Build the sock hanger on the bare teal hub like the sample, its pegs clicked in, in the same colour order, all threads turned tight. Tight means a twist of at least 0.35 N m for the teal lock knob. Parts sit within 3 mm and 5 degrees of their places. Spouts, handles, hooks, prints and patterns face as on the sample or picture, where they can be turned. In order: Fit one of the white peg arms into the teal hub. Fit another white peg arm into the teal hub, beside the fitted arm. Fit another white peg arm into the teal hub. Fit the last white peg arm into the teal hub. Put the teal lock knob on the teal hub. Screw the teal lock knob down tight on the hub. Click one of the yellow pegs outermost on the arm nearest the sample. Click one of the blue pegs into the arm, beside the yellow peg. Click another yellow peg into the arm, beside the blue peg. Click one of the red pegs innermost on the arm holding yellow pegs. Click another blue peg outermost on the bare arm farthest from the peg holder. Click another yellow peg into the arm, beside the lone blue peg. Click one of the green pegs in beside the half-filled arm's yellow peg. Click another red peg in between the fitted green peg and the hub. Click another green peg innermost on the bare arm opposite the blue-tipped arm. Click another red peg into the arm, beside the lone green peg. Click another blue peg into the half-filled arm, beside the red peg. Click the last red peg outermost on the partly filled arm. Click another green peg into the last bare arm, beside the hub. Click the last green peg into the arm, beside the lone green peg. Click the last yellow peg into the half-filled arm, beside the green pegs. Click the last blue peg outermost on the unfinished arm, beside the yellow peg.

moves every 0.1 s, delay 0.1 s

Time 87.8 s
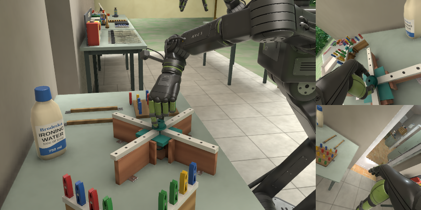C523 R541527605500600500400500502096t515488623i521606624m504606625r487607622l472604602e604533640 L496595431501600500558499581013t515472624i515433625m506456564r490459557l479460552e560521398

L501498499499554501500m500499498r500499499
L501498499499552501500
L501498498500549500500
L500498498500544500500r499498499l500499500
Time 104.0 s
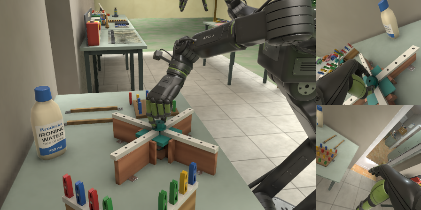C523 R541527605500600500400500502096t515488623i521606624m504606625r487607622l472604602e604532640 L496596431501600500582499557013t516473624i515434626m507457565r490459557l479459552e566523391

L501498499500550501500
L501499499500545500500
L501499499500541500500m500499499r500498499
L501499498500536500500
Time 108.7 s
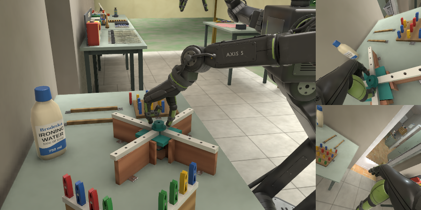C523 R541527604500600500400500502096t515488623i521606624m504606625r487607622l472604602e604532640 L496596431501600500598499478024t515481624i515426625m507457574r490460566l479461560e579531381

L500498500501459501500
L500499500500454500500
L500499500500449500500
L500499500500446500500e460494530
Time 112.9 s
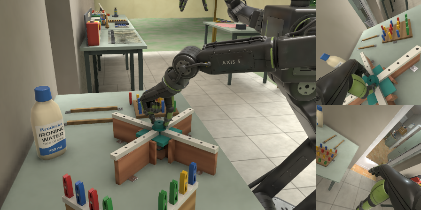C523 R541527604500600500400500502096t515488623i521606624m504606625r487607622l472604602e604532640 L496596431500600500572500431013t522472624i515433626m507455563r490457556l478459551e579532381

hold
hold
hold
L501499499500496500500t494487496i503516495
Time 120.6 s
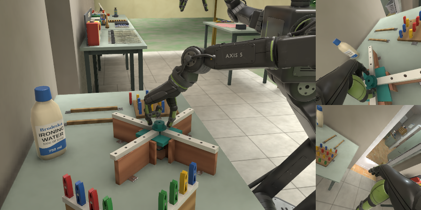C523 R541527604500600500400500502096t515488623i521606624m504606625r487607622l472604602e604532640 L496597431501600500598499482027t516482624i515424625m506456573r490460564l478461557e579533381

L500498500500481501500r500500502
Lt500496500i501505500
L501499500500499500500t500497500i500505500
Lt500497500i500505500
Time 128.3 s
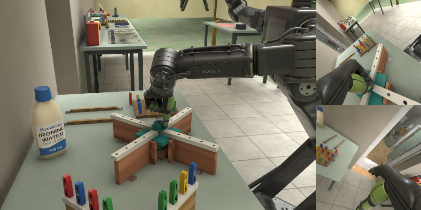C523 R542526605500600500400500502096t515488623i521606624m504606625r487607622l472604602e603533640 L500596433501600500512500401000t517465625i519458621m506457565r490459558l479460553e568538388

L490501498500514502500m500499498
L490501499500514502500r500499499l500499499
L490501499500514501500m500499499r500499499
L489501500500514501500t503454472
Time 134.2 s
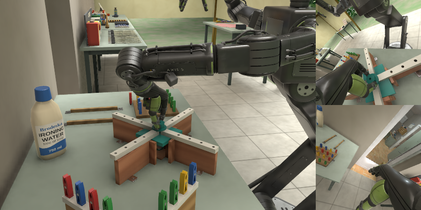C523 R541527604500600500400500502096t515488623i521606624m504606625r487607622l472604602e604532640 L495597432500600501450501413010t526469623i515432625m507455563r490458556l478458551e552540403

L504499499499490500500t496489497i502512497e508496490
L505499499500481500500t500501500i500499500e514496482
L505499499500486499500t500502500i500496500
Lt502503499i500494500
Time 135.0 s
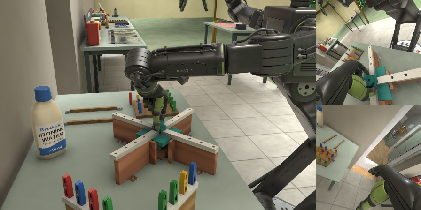C523 R541527605500600500400500502096t515488623i521606624m504606625r487607622l472604602e605532640 L496596431500600500468500405027t519481624i515424625m507456568r490459561l478460555e557539398

L501493500t497500500i500502500m500501505r500501505l500500503
L501488501t498494500i500506500m499501504l500500503
L500484510t499490500
L499483520500498501500t499494500i500505500
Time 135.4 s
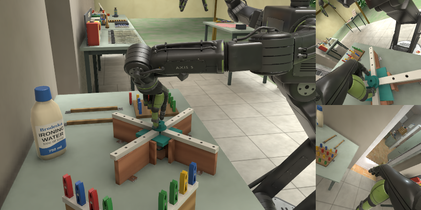C523 R541527604500600500400500502096t515488623i521606624m504606625r487607622l472604602e605532640 L496592433500600500468500405018t516476624i515429626m506457574r490460566l479461560e556538398

L498491527500488500500t500497500i500506500
L498499529500477500500t500501500i500502499
L498503529500471500500t500489498i501512497m500499499r500500499l500500499e512495489
L498503530501469501500t500498500i500502500m500499500r499500500
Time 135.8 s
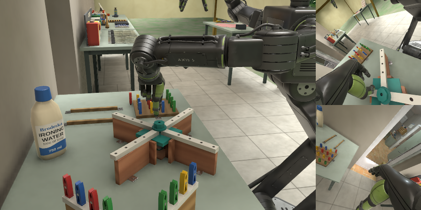C523 R541527605500600500400500502096t515488623i521606624m504606625r487607622l472604602e604532640 L494591446501600499497499400011t515472624i516435625m506457574r490460566l479461560e559536396

L498504530501469501500t501489497i501511497m500500499r500500499
L498504530501468501500t500503501i499497501m500500501r500500501
L498504529501468501500l501500501e501487500
L498504529501469500500
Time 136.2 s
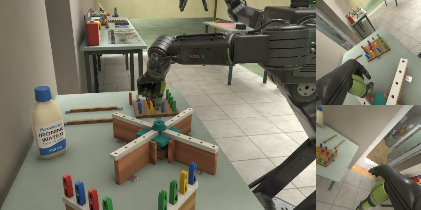C523 R541527604500600500400500502096t515488623i521606624m504606625r487607622l472604602e604532640 L493593459500600499543499410007t515469624i516438625m506456574r490460566l479461559e562532393

L498503528501472500500
L499503526500473500500
L499502524500474500500
L499503524501474500500e486496516
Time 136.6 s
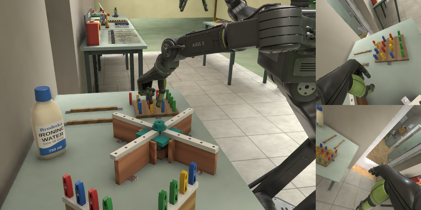C523 R541527605500600500400500502096t515488623i521606624m504606625r487607622l472604602e605532640 L492595470501600499575499434010t515471624i515436625m506456574r490460566l479461560e557524399

L499503525501473501500e483510517
L497503526501471501500
L496503528501469501500
L497503530501468501500
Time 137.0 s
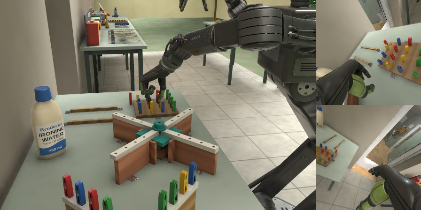C523 R541527604500600500400500502096t515488623i521606624m504606625r487607622l472604602e605532640 L491597482500600500596500472010t515471624i515436625m506456574r490460566l479461560e549527409

L498504530500468500500
L498504529500470500500e477503549
L498505529501475500500e482502546
L498508525501486500500
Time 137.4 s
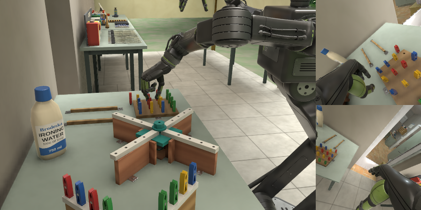C523 R541527605500600500400500502096t515488623i521606624m504606625r487607622l472604602e604532640 L490600496500600500599500515010t515471624i515436625m506456574r490460566l479461560e539528429

L499509520
L500506510
L501501502
hold
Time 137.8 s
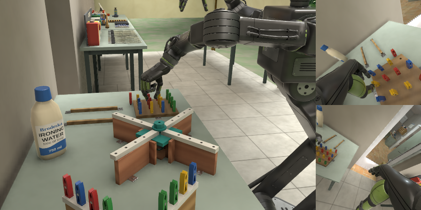C523 R541527605500600500400500502096t515488623i521606624m504606625r487607622l472604602e604532640 L489602502500600500598500519010t515471624i515436625m506456574r490460566l479461560e537531436

hold
hold
hold
L500499499
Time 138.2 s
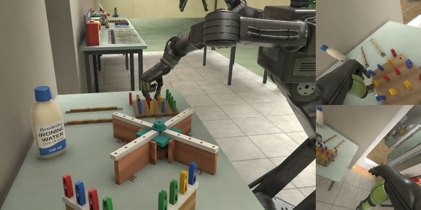C523 R541527605500600500400500502096t515488623i521606624m504606625r487607622l472604602e604532640 L489602502500600500598500519010t515471624i515436625m506456574r490460566l479461560e537531436

hold
hold
L501500499
L501509499
L502518499t500499500
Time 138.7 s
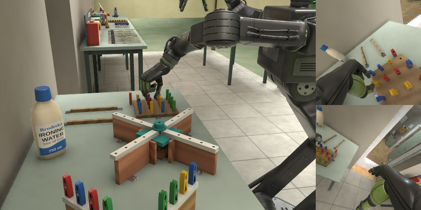C523 R541527605500600500400500502096t515488623i521606624m504606625r487607622l472604602e604532640 L489603502500600500598500519010t515471624i515436625m506456574r490460566l479461560e537532436

L502519499t500494499i500504499m500500499r500500499l500500499
L501513500t500495500i500504500m501500500r500499500
L501506500t500496500m500500501
L501501499t500497501i500502501m500500501
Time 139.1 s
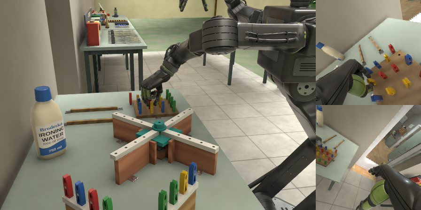C523 R541527605500600500400500502096t515488623i521606624m504606625r487607622l472604602e604532640 L489610502500600500598500519004t515466624i516439625m507456574r490460566l479461559e537536437

Lt500496500i501504500
Lt500496500i501505500r500501500
Lt500498499i500502499
Lt500492497i501507497m500500498r500500499
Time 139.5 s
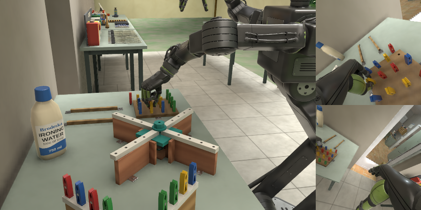C523 R541527605500600500400500502096t515488623i521606624m504606625r487607622l472604602e604532640 L489611502500600500598500519000t515464625i516441626m506456575r490460566l479461559e537536437

Lt501485495i502513495m500500497r500500497l500500497
L501497499t502482494i503516494m500500497
L501486499t502483494m500500497r500500497e500491502
L500475495t502484494m500500497r500500497l501499498e502484496
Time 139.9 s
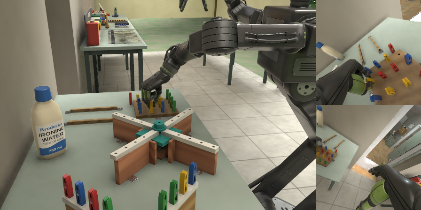C523 R541527605500600500400500502096t515488623i521606624m504606625r487607622l472604602e604532640 L489610502500600500598500519000t515462624i516442625m506456572r490460563l479461557e537534437

L496469473500504500500i502517494m500500497r500500497l501499498e509480473
L492470449500508500500m500500497r500500497l501499498e517483452
L489474435500513500500m500500497r500500497l500500498e525487442
L489478433500516500500e531491442
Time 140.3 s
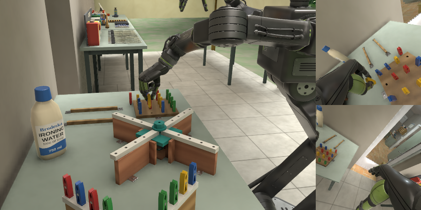C523 R541527605500600500400500502096t515488623i521606624m504606625r487607622l472604602e604532640 L487598487500600500599500511000t515462624i516442625m506456568r491460560l479460554e544527418

L489480433500518500500m500500497r500499498l500500498e534496447
L489482435500518500500e534499455
L488483433499519500500
L489487434499519500500m500499498r499499499l500499499
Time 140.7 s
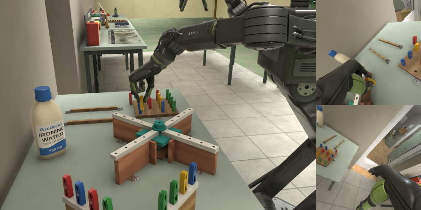C523 R541527605500600500400500502096t515488623i521606624m504606625r487607622l472604602e605532640 L481589458501600500599500484000t515462624i516442625m507456565r491459558l479460552e559526397

L488491431499518501500
L488495432499518500500
L488497431499519500500r500499499
L489497433500519500500
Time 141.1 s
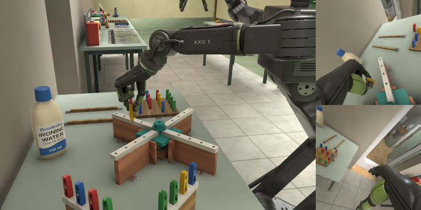C523 R541527604500600500400500502096t515488623i521606624m504606625r487607622l472604602e605532640 L475586428501600500591500458000t515462624i516442625m507455563r490458557l478459551e566532390

L490497439500515500500
L491498446499511500500e485507513
L493503458499506501500e483505513
Re496503500 L495507472
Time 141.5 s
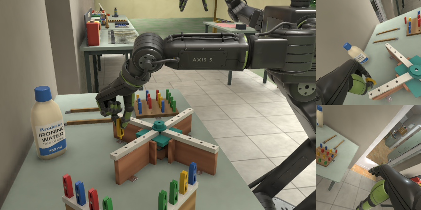C523 R541527604500600500400500502096t515488623i521606624m504606625r487607622l472604602e605532640 L470586403500600501580500440000t515462624i516442625m507455563r490458556l478459551e561536394

L499506485499500500500
L501502495
hold
L501498500
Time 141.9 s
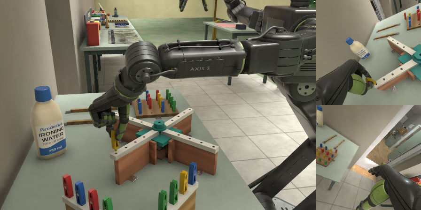C523 R541527604500600500400500502096t515488623i521606624m504606625r487607622l472604602e604533640 L469588397500600500580500440000t515462624i516442625m507455563r490458556l478459551e559538395

hold
hold
L503500500502501502500
L505501499504501504500
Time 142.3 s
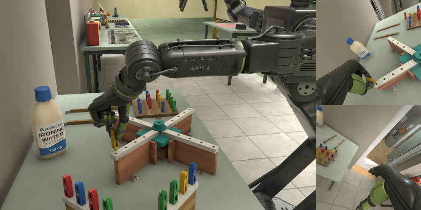C523 R541527604500600500400500502096t515488623i521606624m504606625r487607622l472604602e604533640 L469588397499600501580502440000t515462624i516442625m507455563r490458556l478459551e560538395

L504501498
L502501499501500501500
L499503500
L498504500
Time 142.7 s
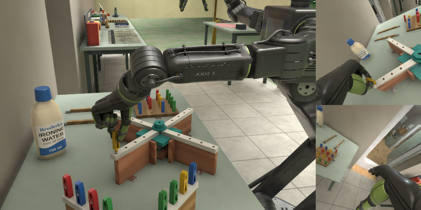C523 R541527604500600500400500502096t515488623i521606624m504606625r487607622l472604602e604533640 L469589397496600504579505439000t515462624i516442625m507455563r490458556l478459551e561540394

L499504501
L502504500
L502504499
L502503499
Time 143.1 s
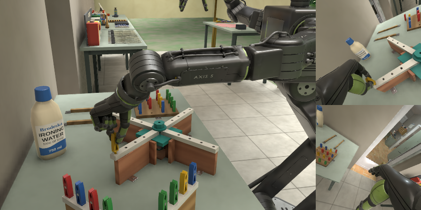C523 R541527604500600500400500502096t515488623i521606624m504606625r487607622l472604602e604533640 L469590397496600504579506439000t515462624i516442625m507455563r490458556l478459551e561540394

hold
hold
L501505498
L502508498
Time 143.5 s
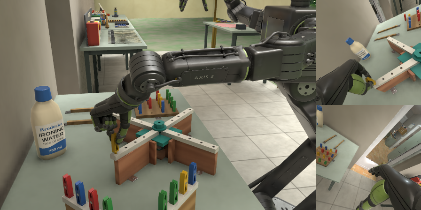C523 R541527605500600500400500502096t515488623i521606624m504606625r487607622l472604602e604533640 L469591397496600504579506439000t515462624i516442625m507455563r490458556l478459551e560541394

L502510498
L502512498
hold
hold
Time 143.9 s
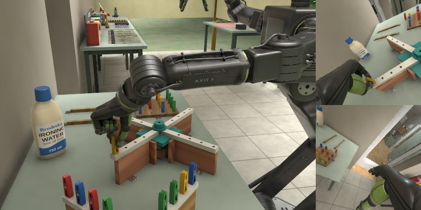C523 R541527605500600500400500502096t515488623i521606624m504606625r487607622l472604602e604533640 L469592397495600504579506440000t515462624i516442625m507455563r490458556l478459551e560542394

hold
L501503499t501492498i501508497
L502499499t499500500i500501500
L502496499t500502500i500498500
L502492500t500504500i499496500
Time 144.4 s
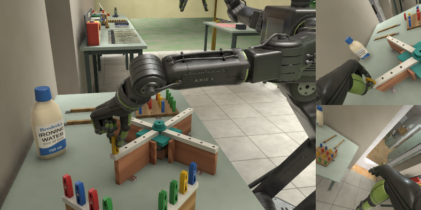C523 R541527604500600500400500502096t515488623i521606624m504606625r487607622l472604602e604533640 L469592397496600504579505439001t515464624i516441626m507455563r490458556l478459551e561541394

Re500501500 L502476503t500506500i499494500m500500502r500501502l500501501e502486498
L502462509500499501500t500506500m500501506r500503503l501503503
L503468526500496500500m500501504r500501506l500502505
L505483543500492500500m500502505r500500504
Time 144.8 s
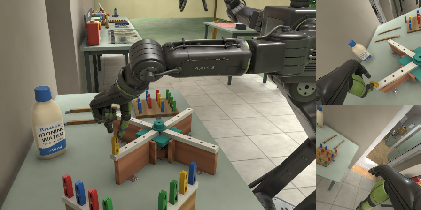C523 R541527604500600500400500502096t515488623i521606624m504606625r487607622l472604602e604533640 L469581400496600504580506441010t515470624i515435626m507456567r490460559l479461553e563535392

L505495554499488500500i500501500m500501504r500501503l500500502e511487492
L505504562499484499500m500501504r500500502l501500502e506485498
L506510567500483499500r500500502e497485505
L507512568501482499500m500500502r500500502
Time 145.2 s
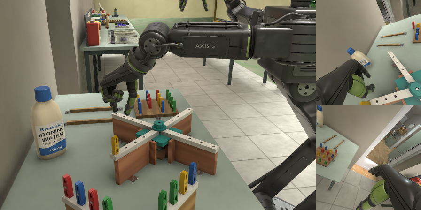C523 R541527604500600500400500502096t515488623i521606624m504606625r487607622l472604602e603533640 L471580420497600501589504455010t515471624i515435626m507457571r490460563l478461556e566530390

L507512567501482499500r500500502l500500502
L506513567501482499500m499499502r500500502
L506513567501482499500e469491535
L506513567500481499500e467491543
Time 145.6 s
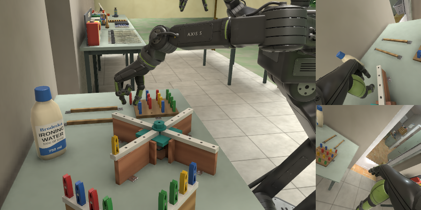C523 R541527604500600500400500502096t515488623i521606624m504606625r487607622l472604602e603533640 L474587454498600501598502483010t515471624i515435626m506457574r490460566l479461559e555524402

L505512565500481500500e466496550
L506513565501482499500e467501557
L506513562501484499500
L506513556501488500500
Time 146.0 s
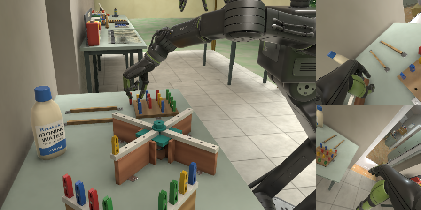C523 R541527605500600500400500502096t515488623i521606624m504606625r487607622l472604602e603533640 L477593483500600500600500510010t515471624i515435626m506457574r490460566l479461559e541524426

L505515543501493500500
L503520526e491512529
L502517511500499500500
hold
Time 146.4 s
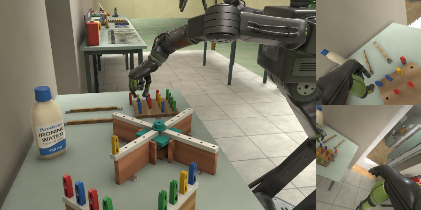C523 R541527605500600500400500502096t515488623i521606624m504606625r487607622l472604602e603533640 L478600499500600500598500519010t515471624i515435626m506457574r490460566l479461559e537528438

L501501499
hold
hold
L501509499
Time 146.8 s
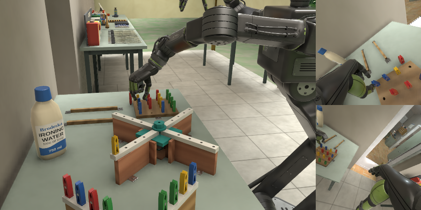C523 R541527605500600500400500502096t515488623i521606624m504606625r487607622l472604602e603533640 L478602500500600500598500519010t515471624i515435626m506457574r490460566l479461559e537529439

L500519499t500499500i500503499
L500519499t500498500i500502499
L501513499t500495500i501506500
L501506499i501504500
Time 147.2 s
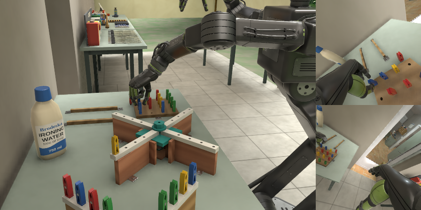C523 R541527605500600500400500502096t515488623i521606624m504606625r487607622l472604602e603533640 L478609500500600500598500519008t515470624i515437625m506457574r490460566l479461559e536533440

Lt500496500i501505500
Lt500496500i500505500
Lt500496500
Lt500497499i500503499
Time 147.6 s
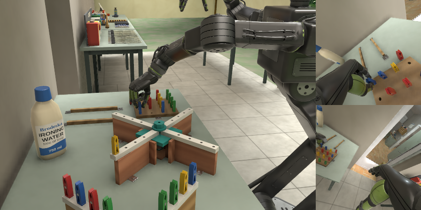C523 R541527605500600500400500502096t515488623i521606624m504606625r487607622l472604602e603533640 L478611500500600500598500519001t515466625i516442626m506456574r490460566l479461559e536534440

Lt501490496i502509496m500500498r500499498l500499498
Lt502484494i503515493m501500497r500500497l501500497
L501497499t502484494i503515493r500500497l501499497
L501488499t501484495i502516494m500500497r500500497l501499498
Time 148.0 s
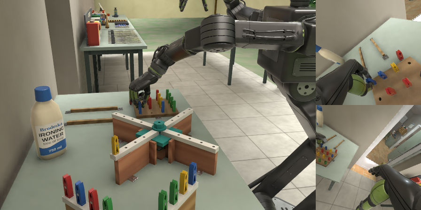C523 R541527605500600500400500502096t515488623i521606624m504606625r487607622l472604602e603533640 L478611500500600500598500519000t515464624i517444625m506456572r490460564l479461557e536534440

L501478495m500500497r500500497l500500498e502486496
L501472475500503500500m500500497r500500497l500500498e507480476
L500471453500507500500t502484494m500500497r500500497l500500498e514481455
L499474442500512500500e521484445
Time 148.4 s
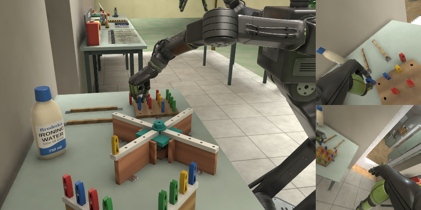C523 R541527605500600500400500502096t515488623i521606624m504606625r487607622l472604602e603533640 L478603496500600499598500517000t515464624i516444625m507456569r490460561l479460555e538529435

L499477438500517500500m500500497r500499497l500499498e527490442
L499478440500519500500e530494447
L500478439500519500500m500500497l500499498e532497452
L500481439500518500500r499499499l500499499e533501457
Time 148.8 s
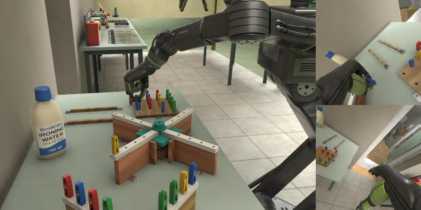C523 R541527604500600500400500502096t515488623i521606624m504606625r487607622l472604602e603533640 L477592467500600500600500491000t515464624i516444625m507456565r491459557l479459552e553523405

L499486438500518500500
L499491436499519500500m500499498r499499499
L499495435499519500500
L499497436499519500500
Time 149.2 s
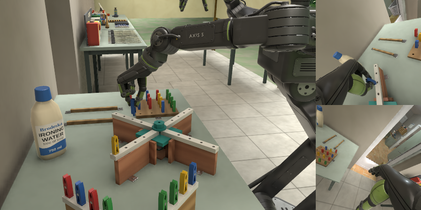C523 R541527605500600500400500502096t515488623i521606624m504606625r487607622l472604602e603533640 L476587443500600500595500467000t515464624i516444625m507456563r490458556l478458551e562526394

L500497437499519500500
L500497443500515500500
L500498450500511500500e500507500
L500504464e497504502
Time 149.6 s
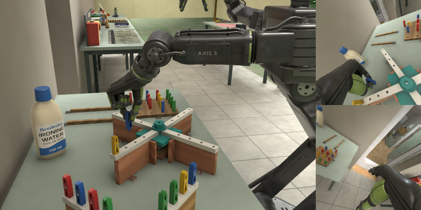C523 R541527604500600500400500502096t515488623i521606624m504606625r487607622l472604602e603533640 L475585416500600501583501445000t515464624i516444625m507455562r490458556l478458551e568533388

L501507477499502500500
L501506489
hold
L501499500499500500500
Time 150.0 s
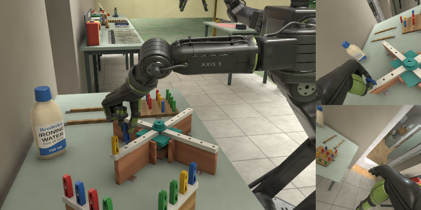C523 R541527604500600500400500502096t515488623i521606624m504606625r487607622l472604602e603533640 L475588404500600501580500440000t515464624i516444625m507455562r490458556l478458551e567535389

hold
hold
L501501500501498502500
L501504500503497504500
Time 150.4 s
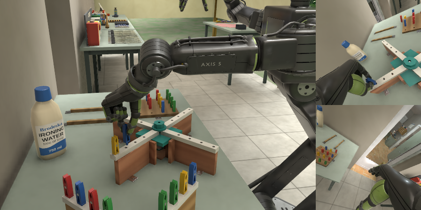C523 R541527604500600500400500502096t515488623i521606624m504606625r487607622l472604602e603533640 L474588404500600500580500441000t515464624i516444625m507455562r490458556l478458551e568535388

L500505499503497503500
L499504499501499501500
L500504500
L501505501
